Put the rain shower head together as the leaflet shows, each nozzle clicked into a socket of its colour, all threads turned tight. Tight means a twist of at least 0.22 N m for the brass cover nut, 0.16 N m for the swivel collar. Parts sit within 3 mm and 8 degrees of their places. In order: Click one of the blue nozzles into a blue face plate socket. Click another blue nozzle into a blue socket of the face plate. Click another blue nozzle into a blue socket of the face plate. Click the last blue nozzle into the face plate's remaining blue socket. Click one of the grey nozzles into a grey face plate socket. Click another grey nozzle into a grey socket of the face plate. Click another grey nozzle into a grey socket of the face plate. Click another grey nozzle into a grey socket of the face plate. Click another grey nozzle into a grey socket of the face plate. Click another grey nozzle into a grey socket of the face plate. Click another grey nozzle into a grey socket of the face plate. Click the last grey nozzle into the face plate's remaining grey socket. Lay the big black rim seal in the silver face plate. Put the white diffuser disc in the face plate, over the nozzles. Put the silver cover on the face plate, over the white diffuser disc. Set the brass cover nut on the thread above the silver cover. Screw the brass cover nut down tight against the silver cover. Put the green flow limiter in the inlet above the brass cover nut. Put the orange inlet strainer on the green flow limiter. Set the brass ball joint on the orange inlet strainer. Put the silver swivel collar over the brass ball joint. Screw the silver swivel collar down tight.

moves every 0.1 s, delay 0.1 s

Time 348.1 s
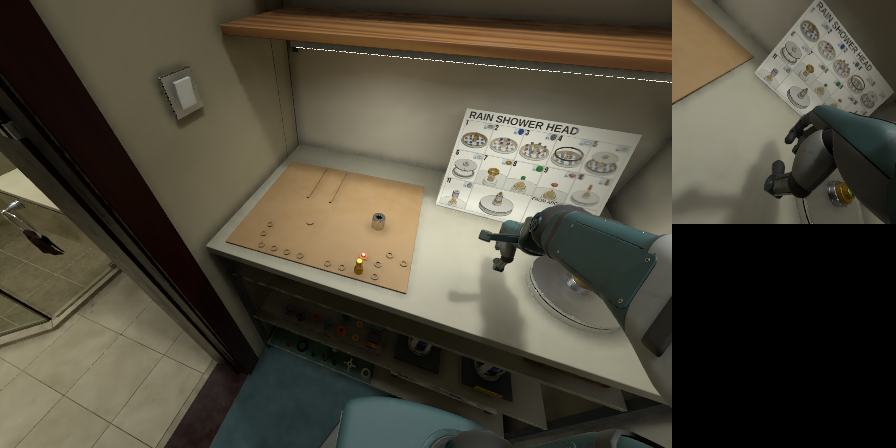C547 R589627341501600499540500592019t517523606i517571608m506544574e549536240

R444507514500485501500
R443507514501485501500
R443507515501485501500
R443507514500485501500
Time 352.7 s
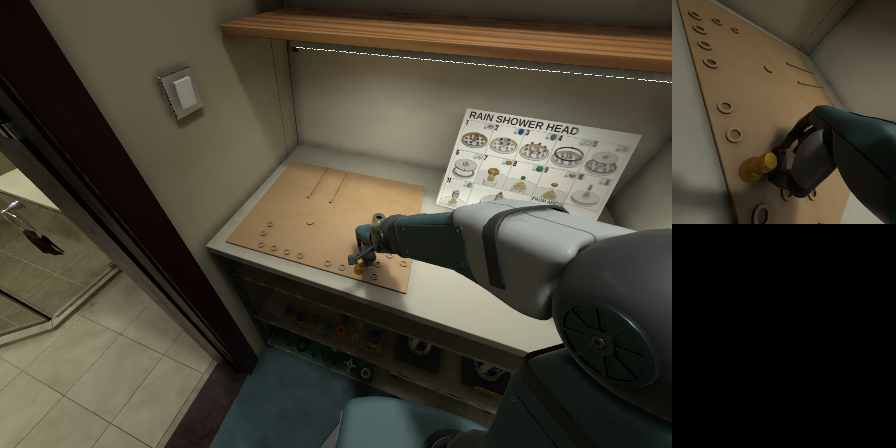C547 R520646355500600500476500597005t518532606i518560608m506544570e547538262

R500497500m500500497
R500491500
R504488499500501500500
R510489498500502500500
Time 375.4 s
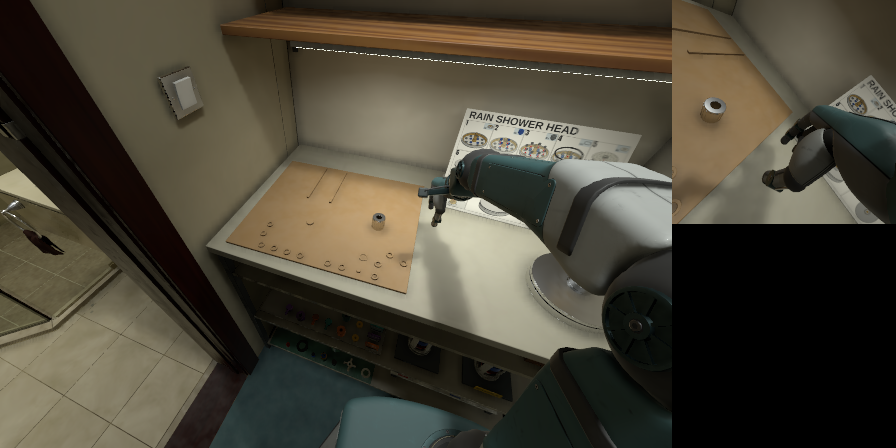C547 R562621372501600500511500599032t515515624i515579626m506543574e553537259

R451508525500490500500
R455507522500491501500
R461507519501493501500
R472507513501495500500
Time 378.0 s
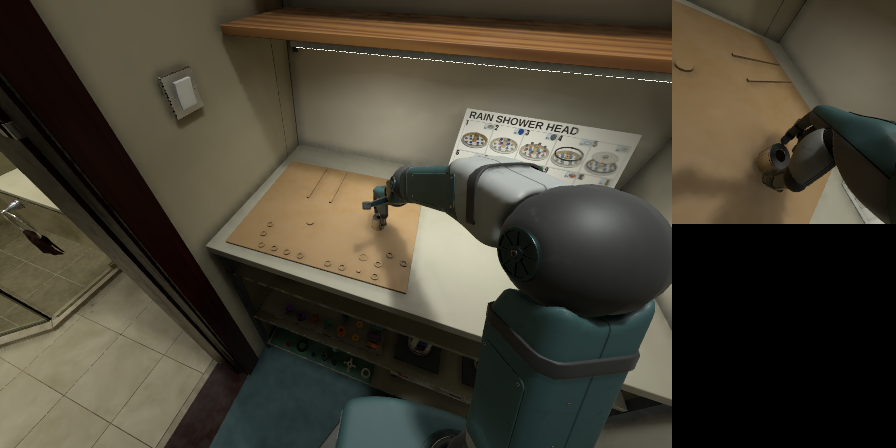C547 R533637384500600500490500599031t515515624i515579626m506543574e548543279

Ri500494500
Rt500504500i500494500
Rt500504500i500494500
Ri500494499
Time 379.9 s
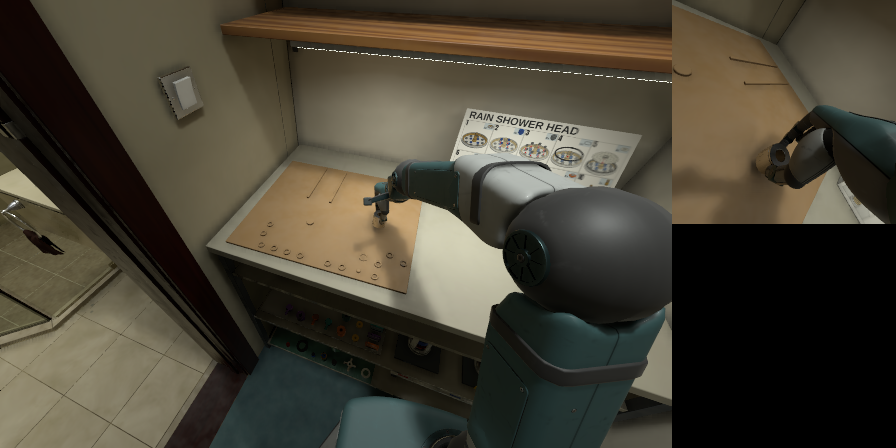C547 R534633384500600500490500600019t515522624i516569625m506544564e548542276

R537487482500508500500
R545487479500509500500
R548486478500510500500
R548486477500511500500
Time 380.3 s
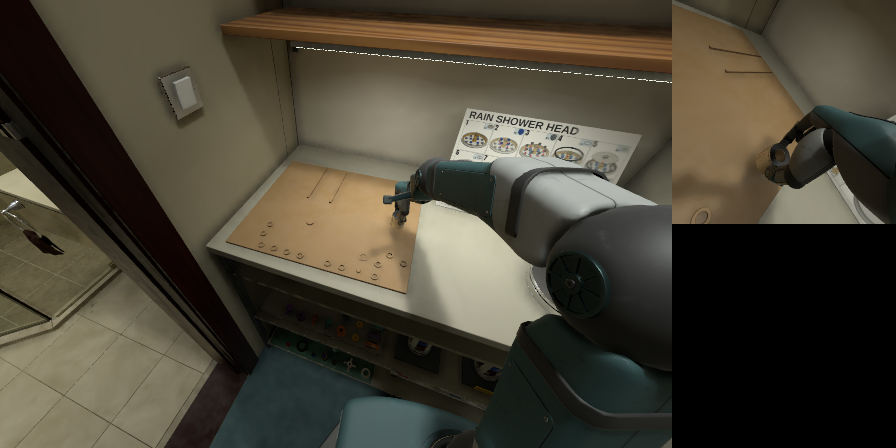C547 R548628377500600501501499600019t515522624i515569625m506544563e551539267

R549486477499511500500
R550486477499511499500
R550486477500511499500
R550485477500512500500
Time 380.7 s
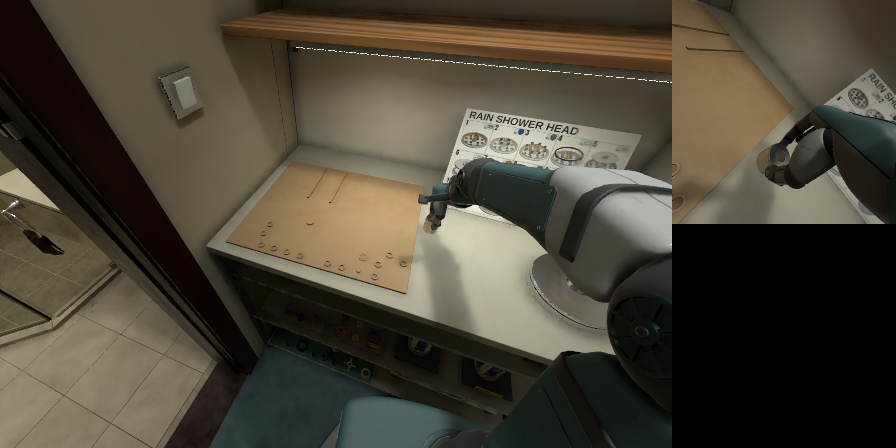C547 R570622366500600501519499598019t515522624i515569625m506544563e553537255

R550486477499512500500
R550486477499512500500
R550486476500513499500
R551486476500513499500
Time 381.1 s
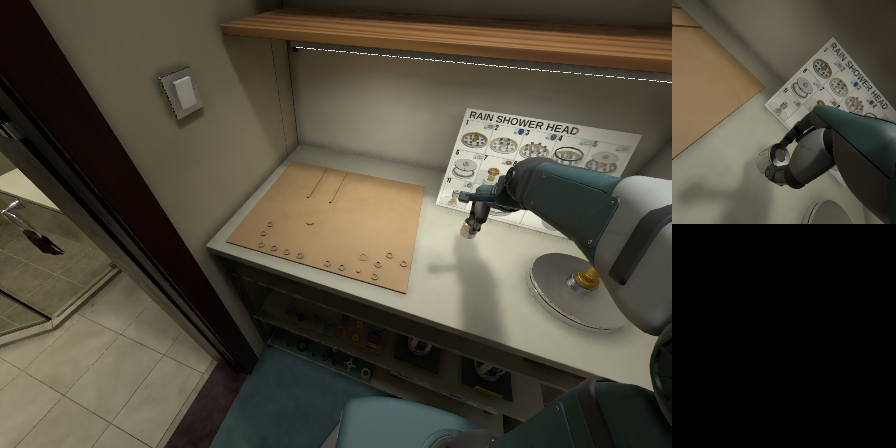C547 R588616358500600500535500594019t515522624i515569625m506544563e553536250

R551487476499513499500
R551487476499513500500
R551487476500513499500
R551488476500512499500
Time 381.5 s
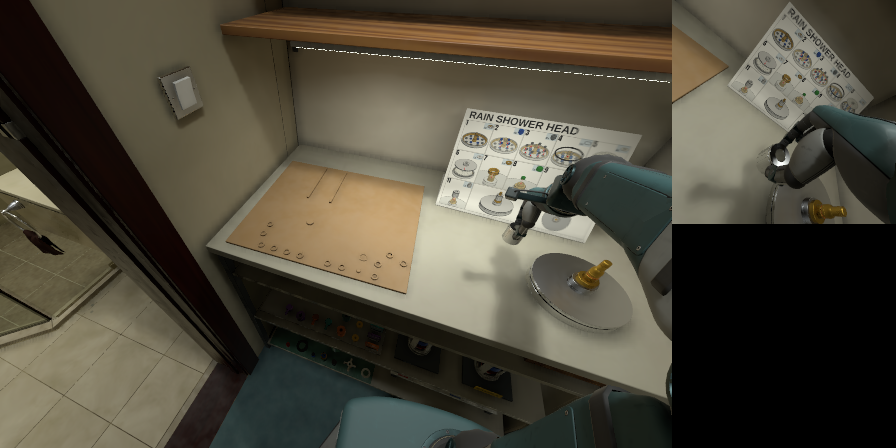C547 R610610347499600500554500584019t515522624i515569625m506544563e553536248

R551489475500512499500
R551491475500512500500
R551492475499512500500
R547493477500511500500
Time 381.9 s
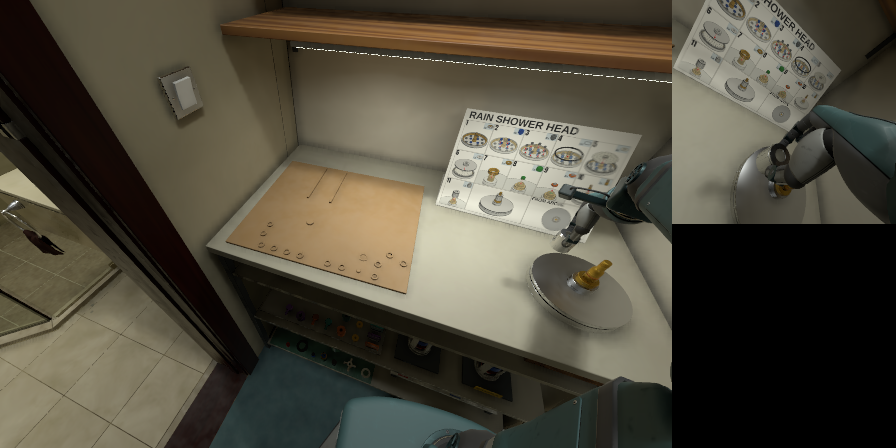C547 R628606339500600501567500575019t515522624i515569625m506544563e555536249

R540495479500509499500
R528499485500506499500
R517503491
R509502495500501499500
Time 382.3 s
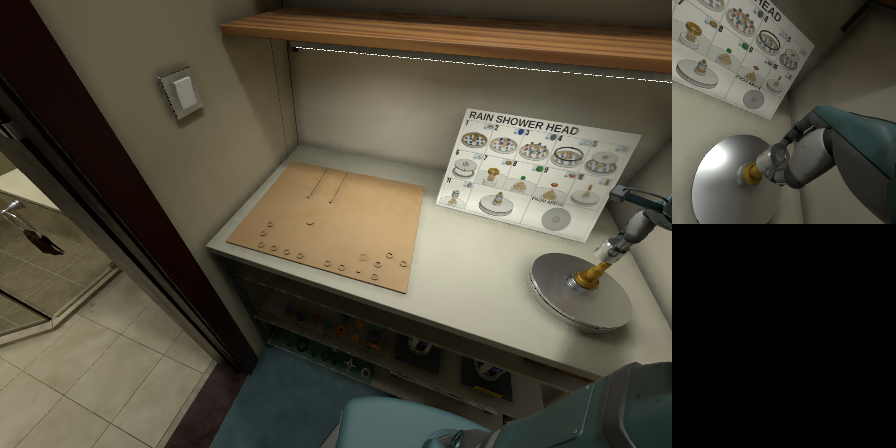C547 R644605331500600500576500565019t515522624i515569625m506544563e559537252

hold
R501499499500500500500
hold
R500500500
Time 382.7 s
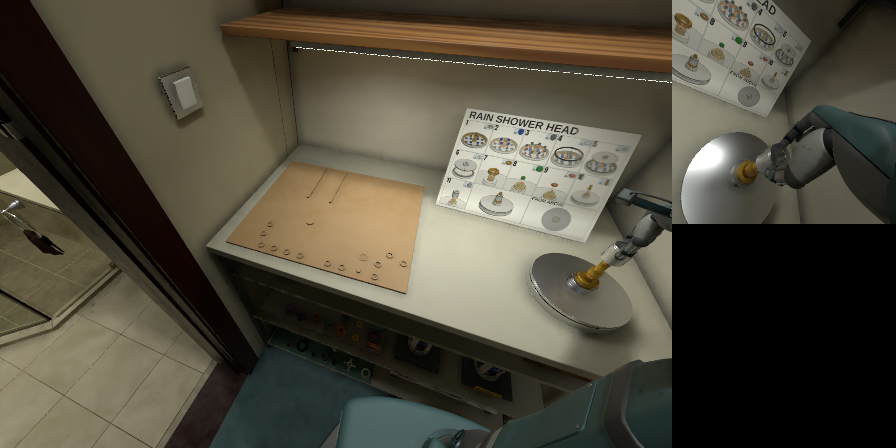C547 R646605330500600500577500564019t515522624i515569625m506544563e560537252

hold
hold
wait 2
R500505500
R500512500
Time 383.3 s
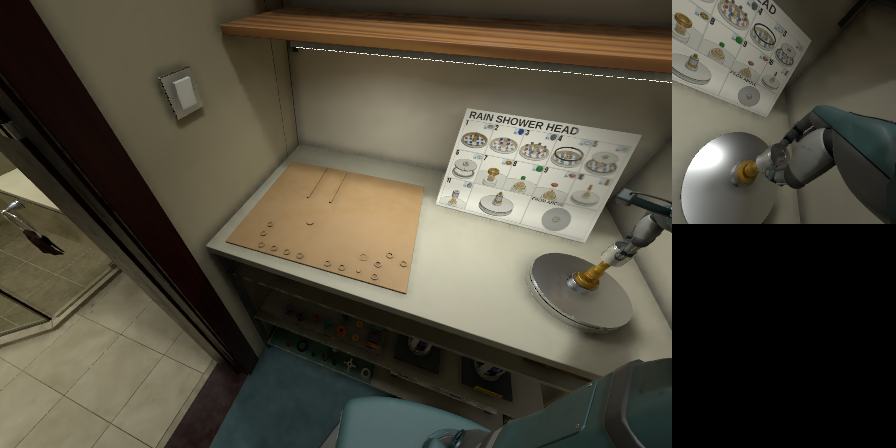C547 R646606330501600500577499564019t515522624i515569625m506544563e560537252

R500518500
R500520500
R500518500
R500514500
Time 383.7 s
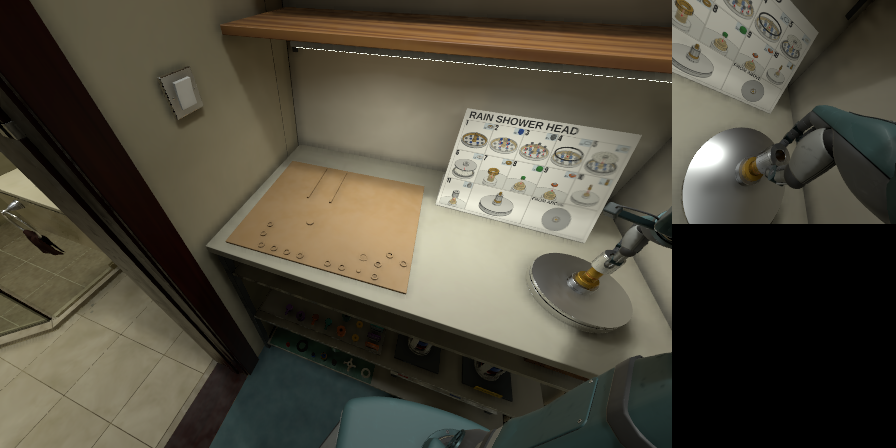C547 R646614330500600500577500564019t515522624i515569625m506544563e561537254

R500510500
R500508500
R500504499
hold
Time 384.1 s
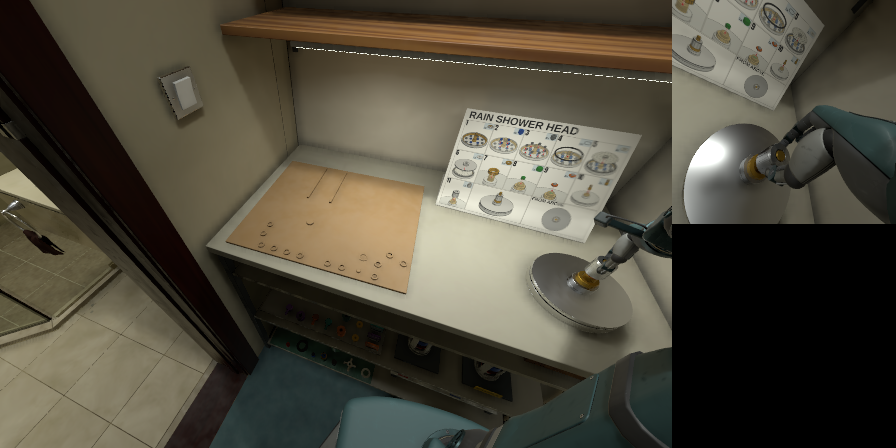C547 R646618330500600500577500564019t515522624i515569625m506544563e562538255

R500499500
hold
R500500500
R500503500
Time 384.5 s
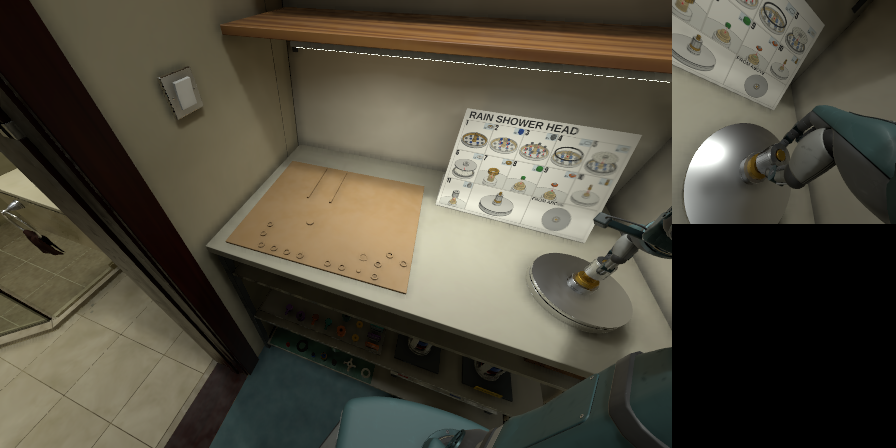C547 R647618330500600500577500564019t515522624i515569625m506544563e562538255

R500505500
R500507500
R500506500
R500504500
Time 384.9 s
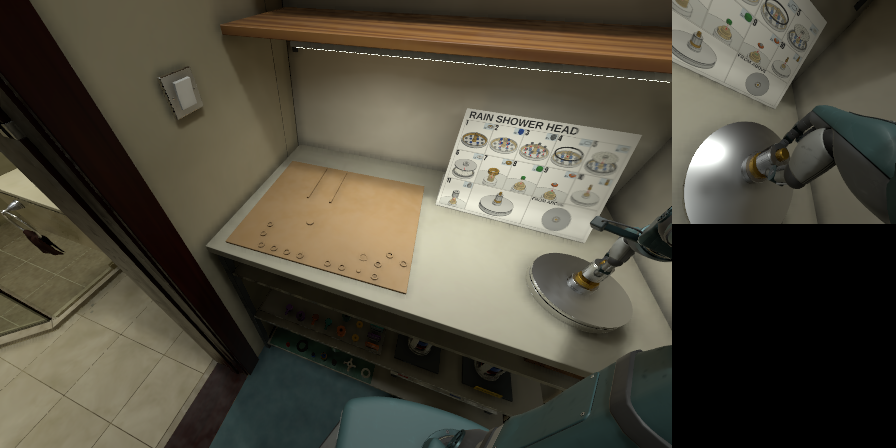C547 R647621330500600500577500564019t515522624i515569625m506544563e563538255

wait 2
R500500500t501510498i501490498
Rt500503499i500497499
Rt500499500i500501500
Rt500497500i500503500
Rt500495500i500505500
Rt500483500i500519500m500499505
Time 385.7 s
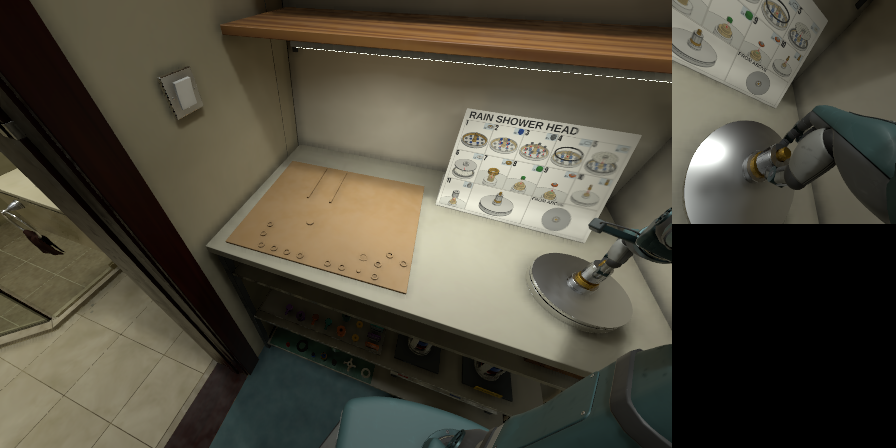C547 R647621330501600500577499564023t515520624i515571625m506544563e563538255

Rt500477500i500525500m500500506
Rt500482500i500519500m500500506
Rm500500506
Rm500499505
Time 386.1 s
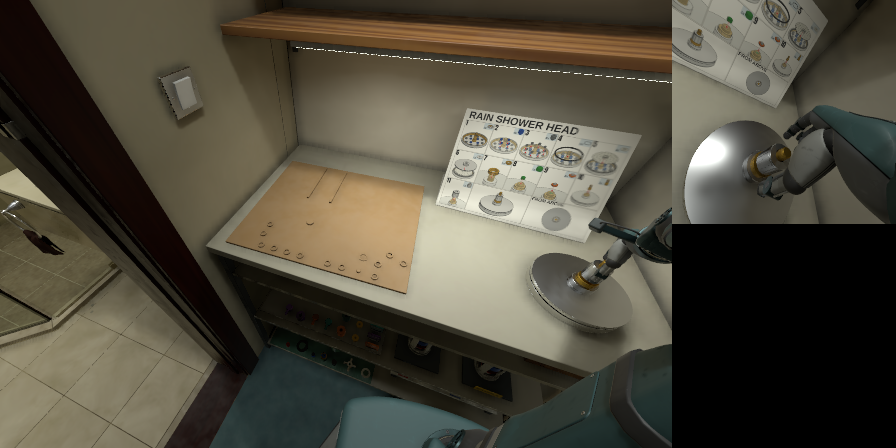C547 R647621330500600500577500564057t515498624i515595626m506544569e563538255

R499500500
R496499497m500500502
R493498495
R492498494
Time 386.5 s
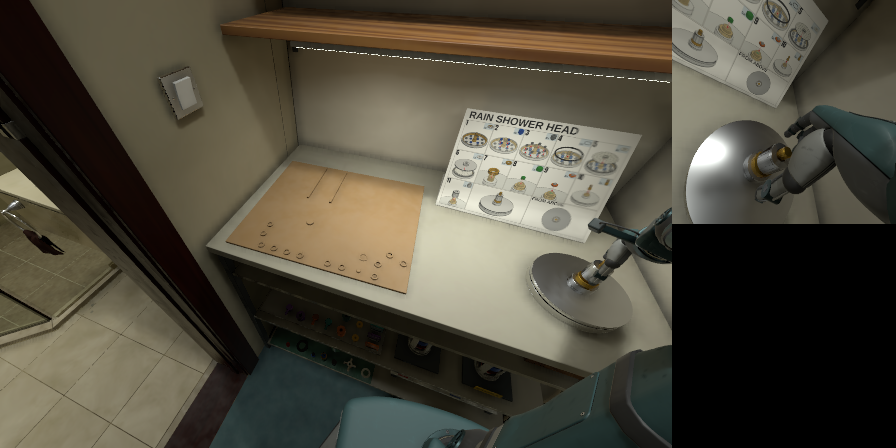C547 R646621329500600500577500564058t515497624i515596626m506543574e562538255

R493499493500501501500
R496499489500502501500
R497500484500502500500
R496500483500502500500
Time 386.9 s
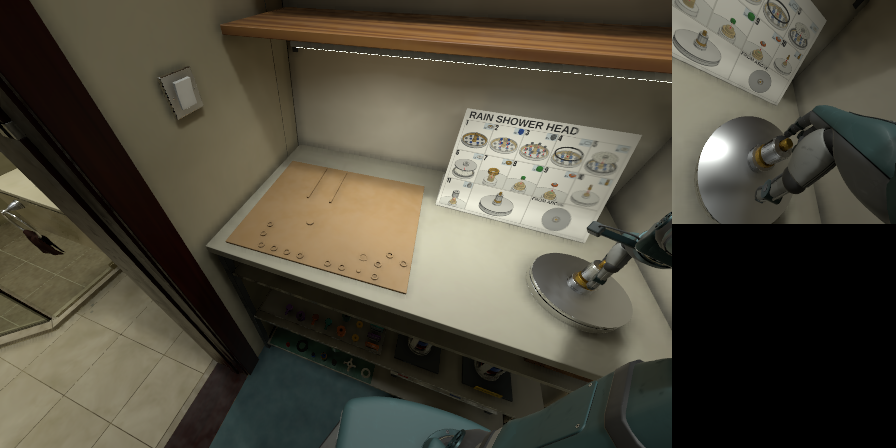C547 R643621326500600500578500563058t515497624i515596626m506543574e559537252

R495500484500502500500
R493500486
R492500488499501501500
R491500492i502494501
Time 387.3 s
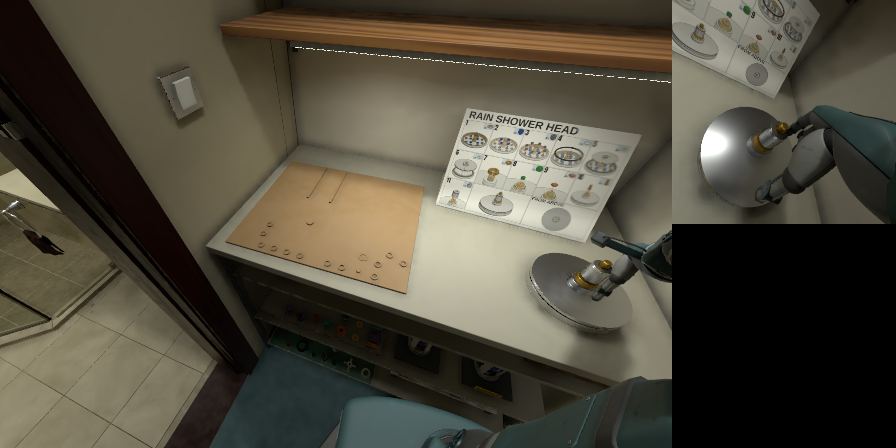C547 R641620319500600501579499561060t515497624i514600625m506543574e554536248

R489501495500499500500
R487500498500498500500i502494501
R486500501i502495501
R488500506499497500500i503497501
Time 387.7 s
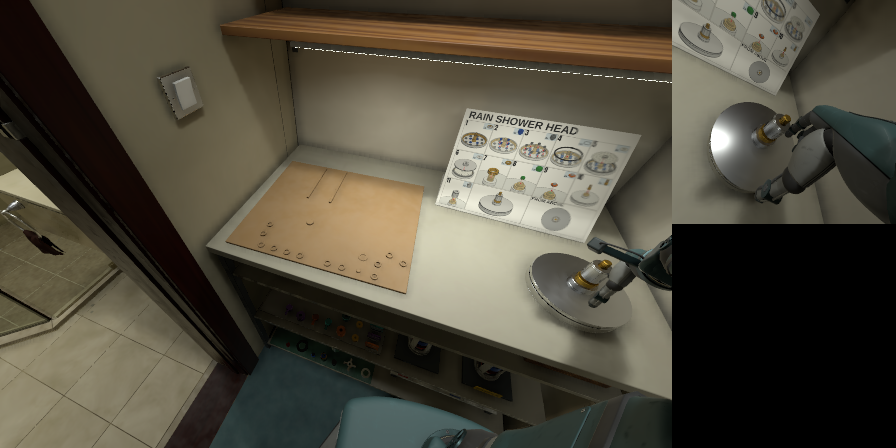C547 R637620317500600500579500561058t515497624i514596625m506543574e551536245

R488501509499496500500
R490501512500496500500
R493501514500496500500i502503500
R496500514500497500500i501504499
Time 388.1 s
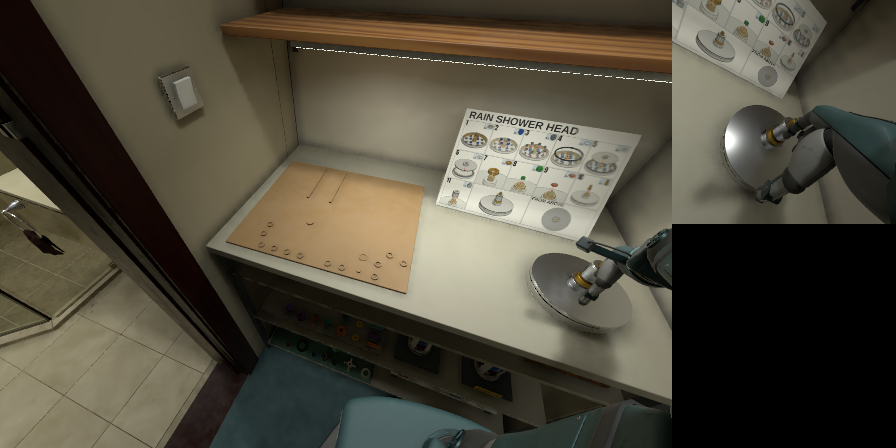C547 R633621319500600500577500564056t515497624i516591626m506543574e550536244

R499500513500497500500i500506499
R503500513i500507499
R506500511i499506499
R508500508
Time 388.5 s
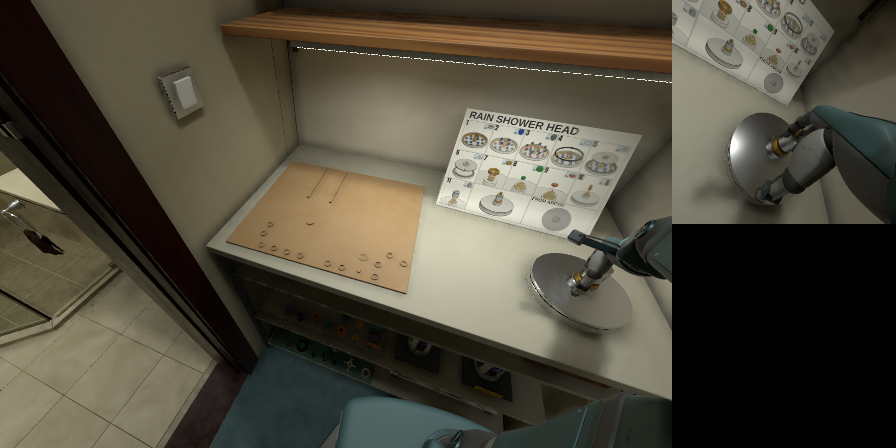C547 R632621324500600500574500567058t515497624i517595626m506543574e553536246

R510500506500501500500i498501500
R511500502
R512500499500502500500
R512500495500503500500
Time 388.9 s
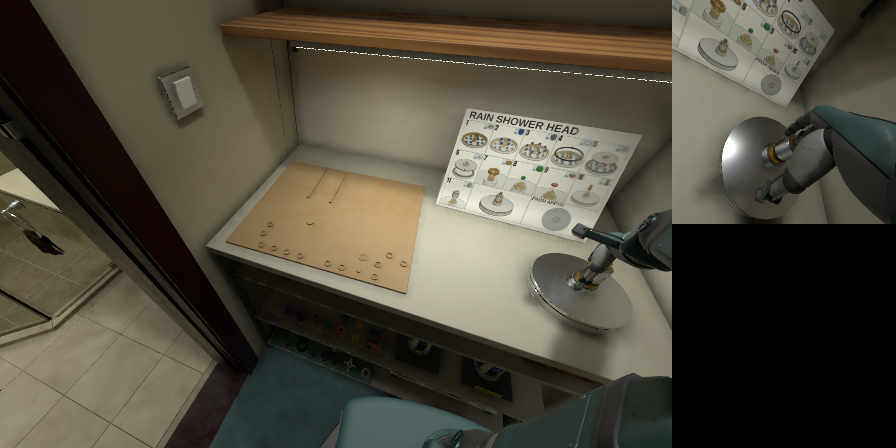C547 R636621327500600500574500567059t515497624i516598625m506543574e556536249

R511500492500503500500i498498500
R509500489500503500500i498497500
R507500487500503500500i498495500
R503500486500503500500
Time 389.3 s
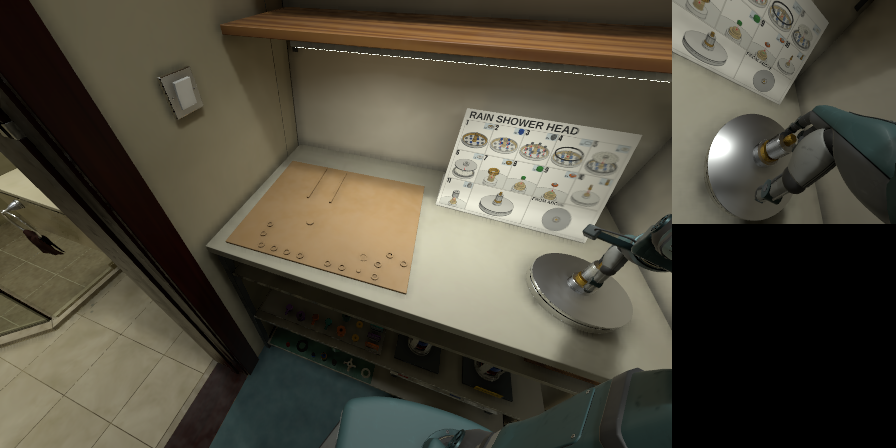C547 R640621325500600500577500564061t515497624i516601625m506543574e557537250

R500499486500503500500i499492501
R497499486i499491502
R493500488500501500500i500491502
R490500491i501491502
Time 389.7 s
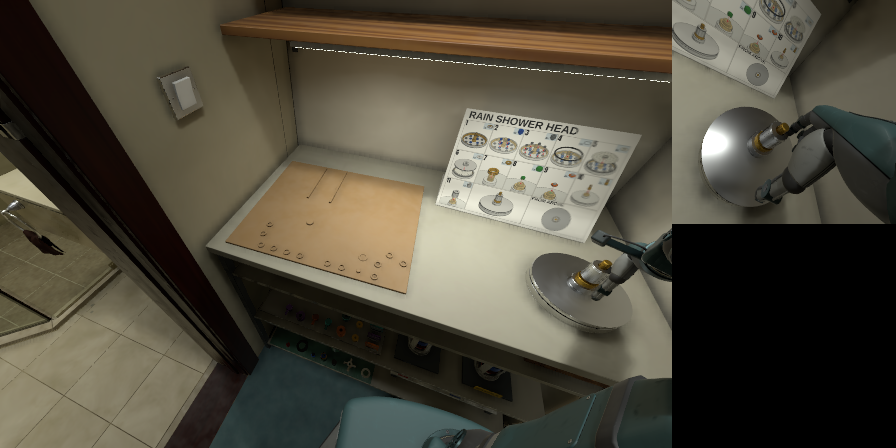C547 R641620320500600500579500561060t515497624i513600624m506543574e555536248

R490501494i502492502
R493500497
Ri502499501
R499500500i502501500
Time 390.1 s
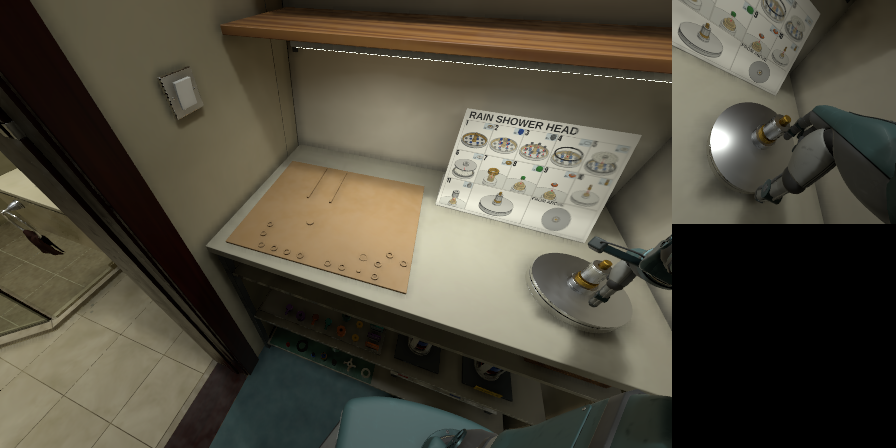C547 R638621317500600500580500561055t515497624i514591626m506543574e552536246

Ri502502500
R499500501i502503499
R495500502500499500500i502504499
R490500503500498500500i502505499
R488500505500497500500i502505500
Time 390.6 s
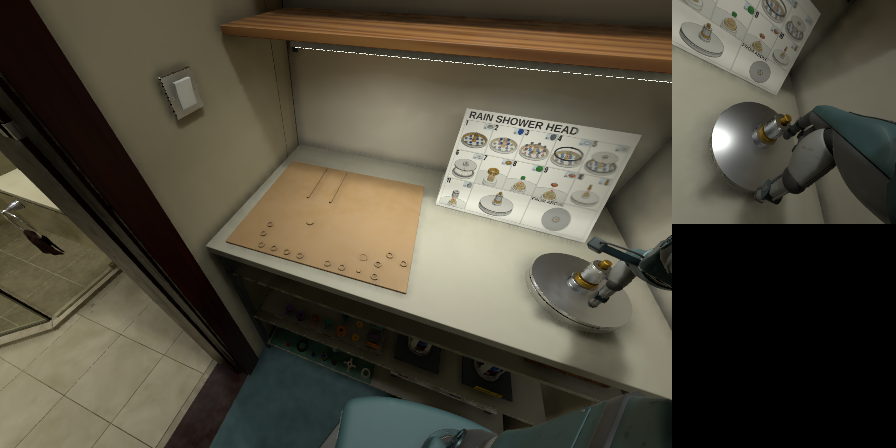C547 R637621317500600500579500561056t515497624i515592626m506543574e551536246

R488500509500496500500i502506500
R490500512500496500500i502507499
R493500514500496500500i502508499
R497500515500496500500
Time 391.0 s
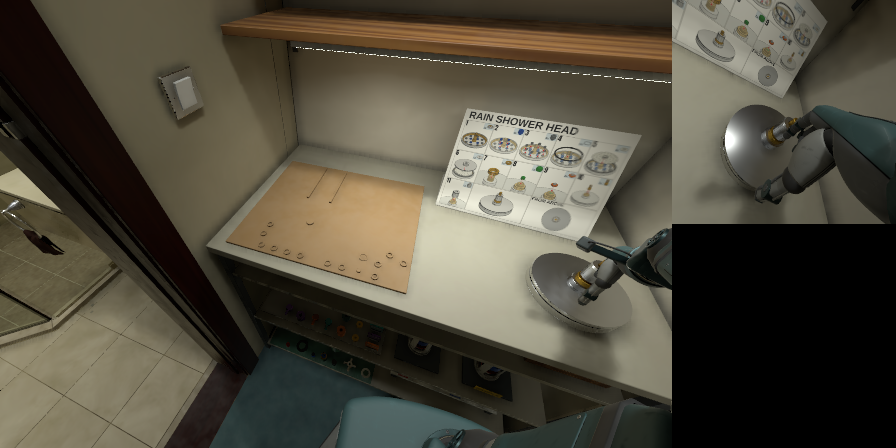C547 R633621319500600500577500564056t515497624i515593626m506543574e550536245

R500500515i501509498
R503500514500498500500i501510497
R506500512
R509500508i499506498
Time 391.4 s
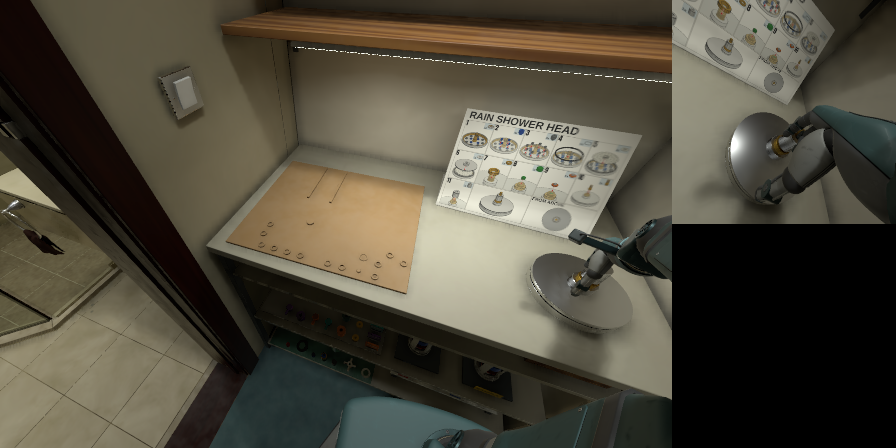C547 R633621325500600500574501567060t515497624i517599625m506543574e554536248

R510500506i498498501
R511500502501502500500i498495501
R511500499i499495501
R511500496500502500500i499497501
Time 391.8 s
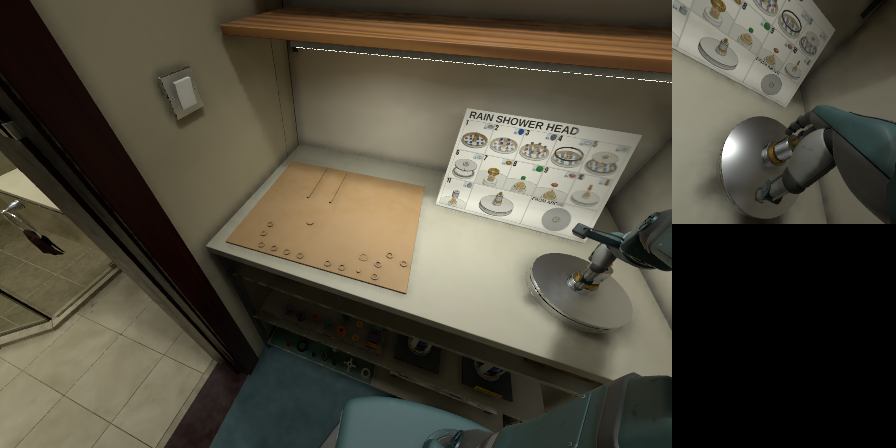C547 R636621327500600500575500566060t515497624i516599625m506543574e556536250

R511500492500503500500i498497500
R510500489500503500500
R507500487500503500500i497495501
R503499486500503500500i497493501
